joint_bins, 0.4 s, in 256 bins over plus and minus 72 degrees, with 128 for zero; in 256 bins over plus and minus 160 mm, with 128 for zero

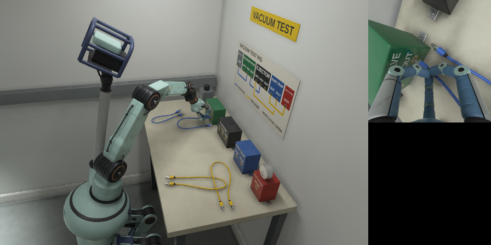R joints -40 21 79 -38 49 -121, 566 330 45, 53 -1 -85, -85 1 -53, 0, tips 0 -7 130, 8 3 134, -8 3 135. Torso joints 58. Base. Camera 79 -973 911, 22 81 -55, 97 -24 2

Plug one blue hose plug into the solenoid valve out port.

128 128 128 128 128 128 39 128 119 131 138 133 132 118 134 132 128 128 128 128
